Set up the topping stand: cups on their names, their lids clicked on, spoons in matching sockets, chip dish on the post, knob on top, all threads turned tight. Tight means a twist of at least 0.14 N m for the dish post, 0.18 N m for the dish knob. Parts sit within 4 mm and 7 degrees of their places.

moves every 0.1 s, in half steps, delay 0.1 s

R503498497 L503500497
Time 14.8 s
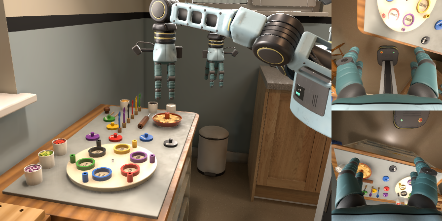C520 R550574548500600500505500400112t519434631i519566631m481566631r481434631e606538597 L500561461500600500496500600112t519566631i519434631m481434631r481566631e566520424

L512500491
L527500481
L551498464
L576498446
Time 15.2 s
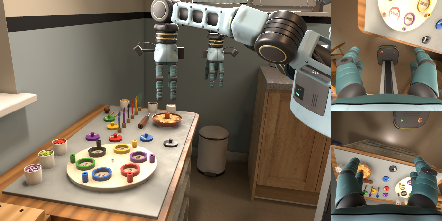C520 R550574548500600500505500400112t519434631i519566631m481566631r481434631e606538597 L502561459500600499496501600112t519566631i519434631m481434631r481566631e566519421

L597498434
L612498427
R502498499 L617498425
L617498425e571470386
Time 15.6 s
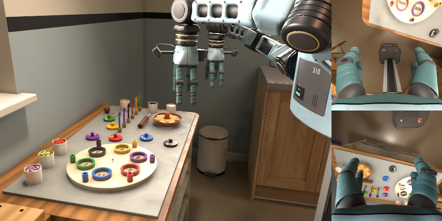C520 R550574548500600500505500400112t519434631i519566631m481566631r481434631e606538597 L517561449499600500495500600112t519566631i519434631m481434631r481566631e573510400

L612498427
L603498432
L586500443
L565500457
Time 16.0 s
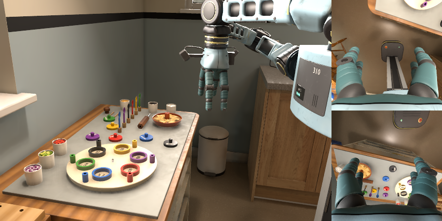C520 R550574548500600500505500400112t519434631i519566631m481566631r481434631e606538597 L534560438499600500496500600112t519566631i519434631m481434631r481566631e584506382

L543500471
R502500499
hold
L505498496
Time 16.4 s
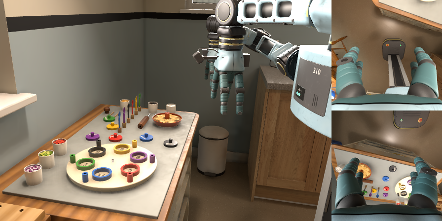C520 R550574548500600500505500400112t519434631i519566631m481566631r481434631e606538597 L540561434500600500496500600112t519566631i519434631m481434631r481566631e590506375

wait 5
L503498497
hold
hold
L504500499
hold
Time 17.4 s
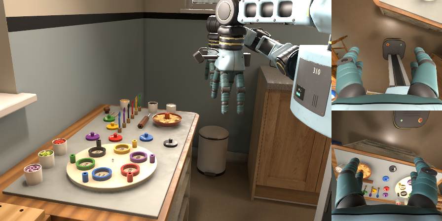C520 R550574548500600500505500400112t519434631i519566631m481566631r481434631e606538597 L541560433500600500496500600112t519566631i519434631m481434631r481566631e590506375

hold
B501500501
B504499507
B509497518
B515496531
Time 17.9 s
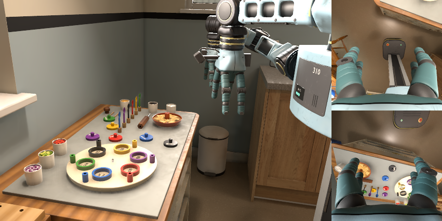C520 R548573547500600500506500400112t519434631i519566631m481566631r481434631e604538596 L541560432500600500494500600112t519566631i519434631m481434631r481566631e590506374

B521495542
B527494552
B531492560
B534492568
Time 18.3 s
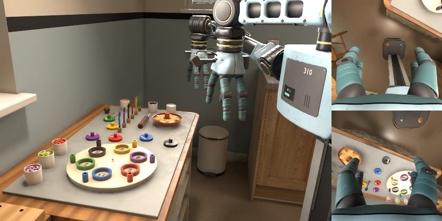C520 R529574535500600500520500402112t519434631i519566631m481566631r481434631e581538593 L537560420500600500481500598112t519566631i519434631m481434631r481566631e594506371

B537492573
B539492576
B539491577
B539492576
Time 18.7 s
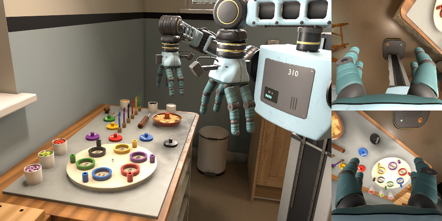C520 R501574511500600500541500409112t519434631i519566631m481566631r481434631e540538579 L534560401500600500459500591112t519566631i519434631m481434631r481566631e601506365

B538492573
B535492568
B531493561
B526494553
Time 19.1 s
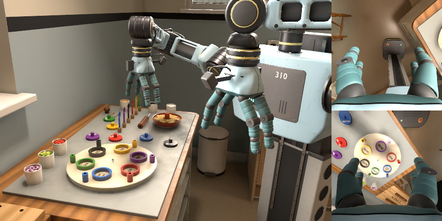C520 R480574481500600500560500420112t519434631i519566631m481566631r481434631e503538556 L536561381500600500441500580112t519566631i519434631m481434631r481566631e609506360

B521495543
B516496532
B510497520
hold
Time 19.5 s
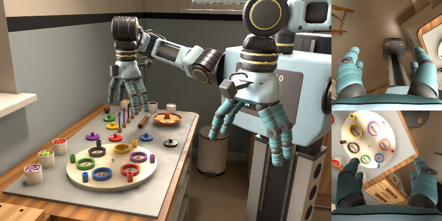C520 R472574464500600500569500427112t519434631i519566631m481566631r481434631e483538538 L539560371500600500431500573112t519566631i519434631m481434631r481566631e615506359

hold
hold
hold
hold
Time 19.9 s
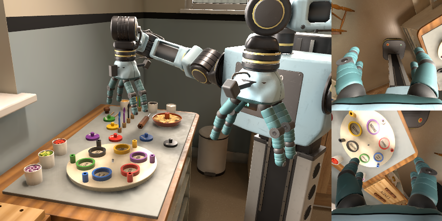C520 R472573463500600500569500428112t519434631i519566631m481566631r481434631e481538536 L540560371500600500431500572112t519566631i519434631m481434631r481566631e616506359

hold
hold
hold
E498500
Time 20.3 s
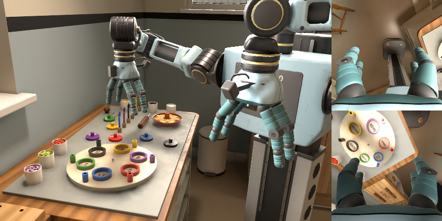C520 R471574463500600500569500428112t519434631i519566631m481566631r481434631e481538536 L540561370500600500431500572112t519566631i519434631m481434631r481566631e615506359

E481502
E452505
E422507
E404509
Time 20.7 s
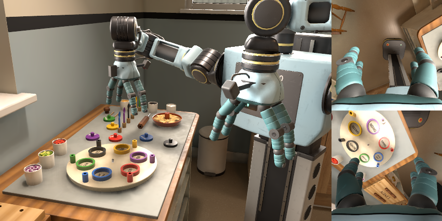C520 R471574463500600500569500428112t519434631i519566631m481566631r481434631e481538536 L540560370500600500431500572112t519566631i519434631m481434631r481566631e615506359

E406509
E428507
hold
hold
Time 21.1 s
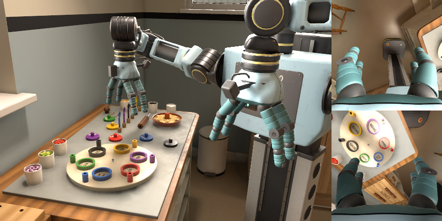C520 R472574463500600500569500428112t519434631i519566631m481566631r481434631e481538536 L540560370500600500431500572112t519566631i519434631m481434631r481566631e615506359

hold
hold
hold
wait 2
R500488502t500512500i500488500m500488500r500512500
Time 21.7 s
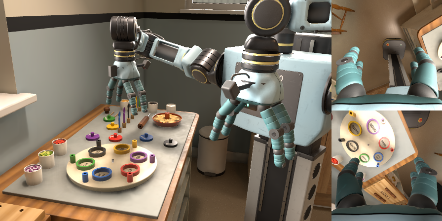C520 R471574463500600500569500428112t519434631i519566631m481566631r481434631e481538536 L540560370500600500431500572112t519566631i519434631m481434631r481566631e615506359

R493478507
R475474518498502502500t500511500i500489500m500489500r500511500
R453476534498504502500t500510499i500490499m500490499r500510499
R427482550498506502500t500511500i500490500m500490500r500510500
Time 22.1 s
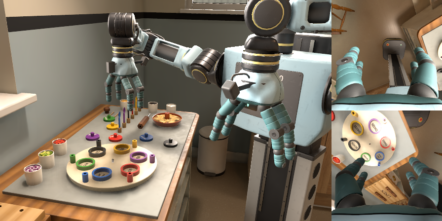C520 R469571464500600500569500427092t519446631i519554632m481554632r481446632e482538536 L540560370500600500431500572112t519566631i519434631m481434631r481566631e615506359

R409488563498506502500t500511500i500489500m500489500r500511500
R394494574499506504500t500501500i500499500m500499500r500501500
R385498579499506504500t500510500i500485500m500485500r500515500
R382502584499506506500t500503500i500496500m500496500r500504500
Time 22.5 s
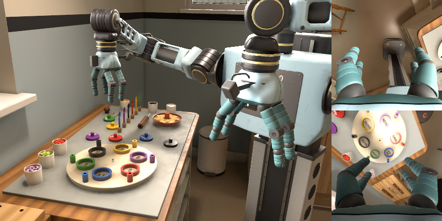C520 R454569474499600498566499425074t519456631i519545631m481546631r481455631e483542540 L540560370500600500431500572112t519566631i519434631m481434631r481566631e615506359

R382504584499508506500
R382502584499508506500t500509499i500487498m500487498r500513498
R382502584499508506500t500499500i500501500m500501500r500499500
R379504582499508506500
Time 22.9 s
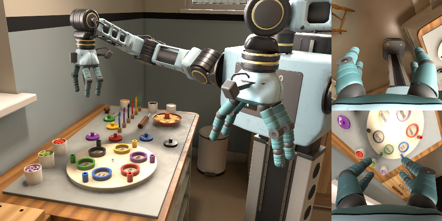C520 R434569488498600496563498423056t519464631i519536631m481536631r481464631e484545541 L540560370500600500431500572112t519566631i519434631m481434631r481566631e615506359

R381508582499508508500t500495500i500506500m500506500r500494500e486474478
R387526579499508508500e484476476
R394550574499508508500e484482474
R413582563499508508500
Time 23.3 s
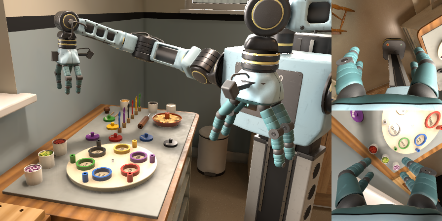C520 R415572500496600494560498420064t519460631i519540631m481540631r481460631e482542538 L540560370500600500431500572112t519566631i519434631m481434631r481566631e615506359

R429606550499506508500
R447624539499506508500
R462632528499508508500
R477636520499508508500
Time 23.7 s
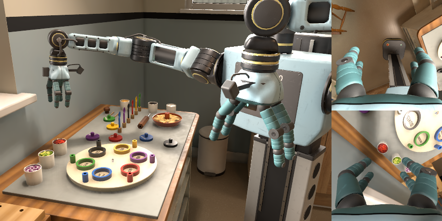C520 R403589508493600494557499418064t519460631i519540631m481540631r481460631e480542535 L540560370500600500431500572112t519566631i519434631m481434631r481566631e616506359

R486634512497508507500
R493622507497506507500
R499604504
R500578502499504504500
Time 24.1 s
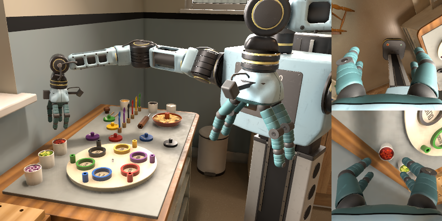C520 R400610510490599493554500416064t519460631i519540631m481540631r481460631e479546535 L540560370500600500431500572112t519566631i519434631m481434631r481566631e616506359

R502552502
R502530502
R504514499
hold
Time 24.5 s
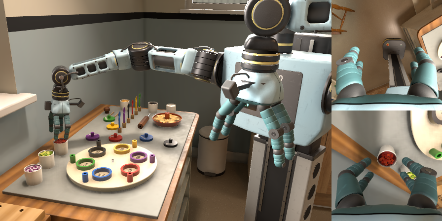C520 R400619510488599493553500415064t519460631i519540631m481540631r481460631e479548534 L540560370500600500431500572112t519566631i519434631m481434631r481566631e616506359

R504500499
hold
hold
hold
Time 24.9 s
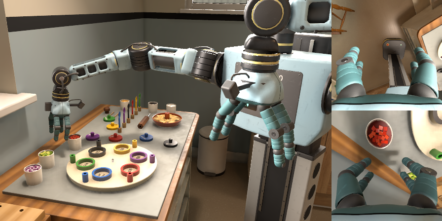C520 R400620510488599493553500415064t519460631i519540631m481540631r481460631e479548534 L540560370500600500431500572112t519566631i519434631m481434631r481566631e616506359

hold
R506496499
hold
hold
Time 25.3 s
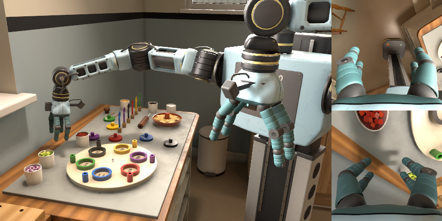C520 R400620510488599493553500415064t519460631i519540631m481540631r481460631e479548534 L540560370500600500431500572112t519566631i519434631m481434631r481566631e616506359

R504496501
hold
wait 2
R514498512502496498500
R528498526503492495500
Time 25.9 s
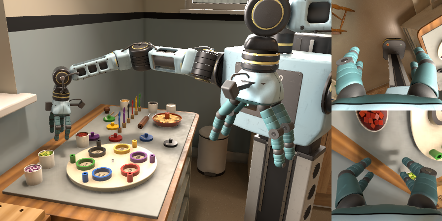C520 R400620510488599493553500415064t519460631i519540631m481540631r481460631e479548534 L540560370500600500431500572112t519566631i519434631m481434631r481566631e616506359

R548498545505486493500
R564498561508482489500
R572498568510480488500
R571500566510480486500
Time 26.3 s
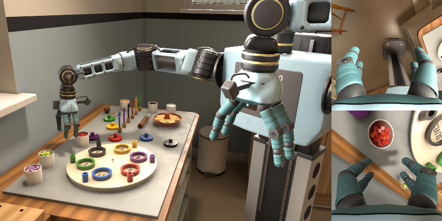C520 R407620518493600495559500419064t519460631i519540631m481540631r481460631e483550540 L540560370500600500431500572112t519566631i519434631m481434631r481566631e616506359

R559500553508484489500
R543500540507488491500
R526498524
R514498512
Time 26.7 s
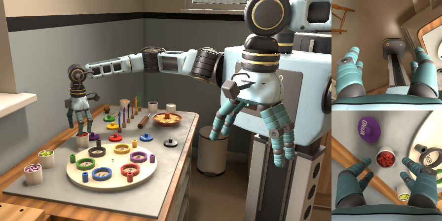C520 R416620526499600499566500425064t519460631i519540631m481540631r481460631e490554547 L540560370500600500431500572112t519566631i519434631m481434631r481566631e615506359

hold
hold
hold
R505512503t500505500i500495500m500495500r500505500
R505526503
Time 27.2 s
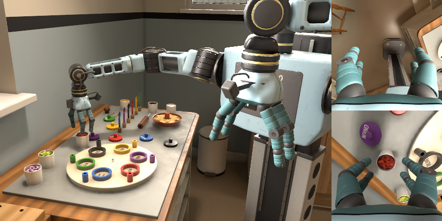C520 R417620527500600500567500425064t519460631i519540631m481540631r481460631e491555548 L540560370500600500431500572112t519566631i519434631m481434631r481566631e615506359

R503540504t500505500i500495500m500495500r500505500
R503546504t500505500i500495500m500495500r500505500
R502542502500498500500t500505500i500495500m500495500r500505500
R502532502t500505500i500495500m500495500r500505500
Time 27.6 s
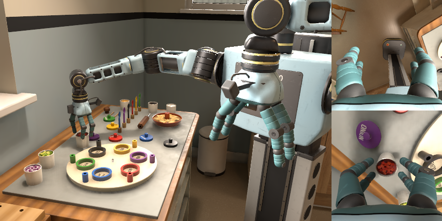C520 R417627528500600500567500425052t519466631i519534631m481534631r481466631e490554547 L540560370500600500431500572112t519566631i519434631m481434631r481566631e615506359

R504520499t500505500i500495500m500495500r500505500
Rt500505500i500495500m500495500r500505500
Rt500505500i500495500m500495500r500505500
R502498500t500505500i500495500m500495500r500505500
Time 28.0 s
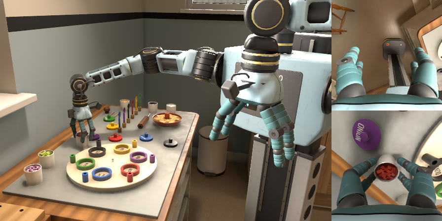C520 R417630528500600500567500426041t519472631i519529631m481529631r481471631e489554547 L540560370500600500431500572112t519566631i519434631m481434631r481566631e615506359

Rt500505500i500495500m500500499r500500499
Rt500505500i500495500r500499500
Rt500501500i500499500m500499500r500501500
Rt500504499i500493498m500491499r500508499
R504492499t500507497i500488496m500485497r500513497
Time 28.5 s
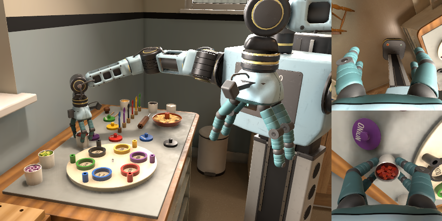C520 R417630528500600500567500426033t519476631i519526632m481530631r481471631e489554546 L540560370500600500431500572112t519566631i519434631m481434631r481566631e615506359

R504480499500498500500r500513497
R506460497500492500500t500507498i500488497
R511438490500484500500m500487497
R526424476500474500500t500507498r500513497
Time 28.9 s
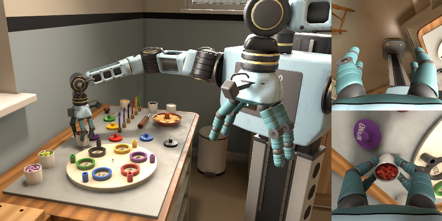C520 R417628528500600500568500427031t519477630i519524631m481527631r481473631e489554547 L539560370500600500431500572112t519566631i519434631m481434631r481566631e615506359

R547418454500464502500t500509498i500487496m500485496r500515496
R570430430500458500500t500510497i500485495m500483495r500516495
R587452413500452500500r500517495
R600474401500450500500m500482495
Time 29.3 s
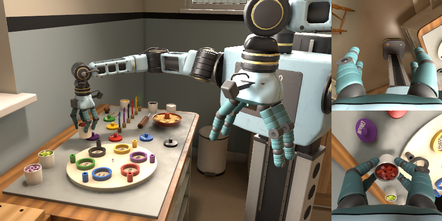C520 R423616522500600500580500440030t519477630i519524631m481527631r481474631e494556551 L540560370500600500431500572112t519566631i519434631m481434631r481566631e615506359

R605490394500450500500e520510513
R606500390500450498500e511506508
R608504390500448498500e500502500
R608506390500448498500e491496495
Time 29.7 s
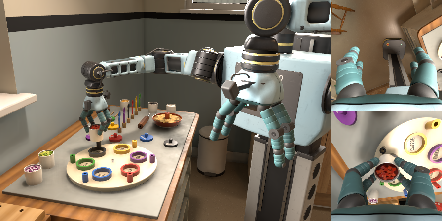C520 R439613505499600501593501464030t519478630i519523631m481527631r481474631e498557554 L540560370501600500431500572112t519566631i519434631m481434631r481566631e615506359

R610506389500448498500e480492487
R608508392498450498500e470488478
R607508394497450496500e458482468
R598510401497454496500e454482463
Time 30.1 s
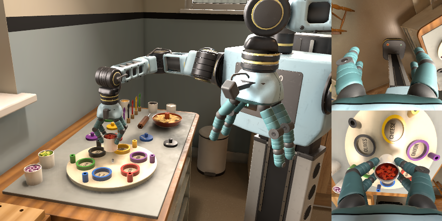C520 R455614487498600501600502492030t519478630i519523631m481527631r481474631e496556552 L540560370500600500431500572112t519566631i519434631m481434631r481566631e615506359

R587510413498460498500
R568514432498468498500
R550516456500478498500
R530516473
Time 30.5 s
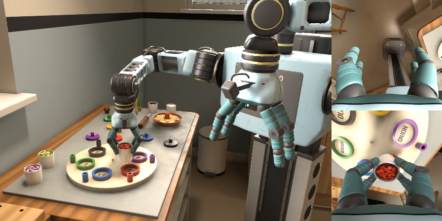C520 R469616473499600500599501515030t519478630i519523631m481527631r481474631e489553546 L540560370500600500431500572112t519566631i519434631m481434631r481566631e615506359

R516512487
hold
hold
hold
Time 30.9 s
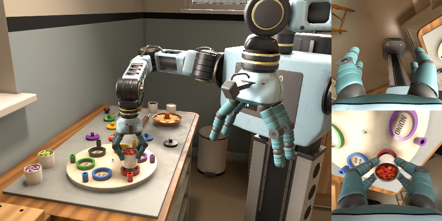C520 R473619469500600500598500520030t519478630i519523631m481527631r481474631e486552544 L540560370500600500431500572112t519566631i519434631m481434631r481566631e615506359

hold
R504504499498498500500
R504510499
R504520499
R504528499
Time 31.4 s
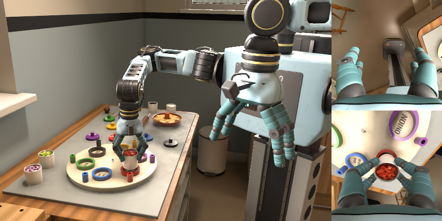C520 R473620469500600500598500521030t519478630i519523631m481527631r481474631e486552544 L540560370500600500431500572112t519566631i519434631m481434631r481566631e615506359

R502530500
R502526502
R502516502
hold
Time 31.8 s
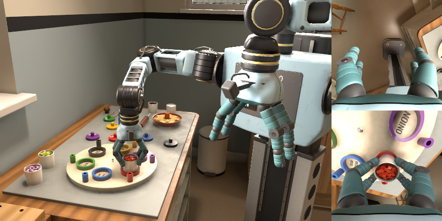C520 R473625469500600500598500521030t519478630i519523631m481527631r481474631e486552543 L540560370500600500431500572112t519566631i519434631m481434631r481566631e615506359

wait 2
R502502500
L502500500
Rt500505499i500492498m500491498r500509498
R502502500500498500500t499500500i500500501m500501500r500499500
Rt500498500i500502500m500502500r500498500
Rt500496500i500504500m500504500r500496500
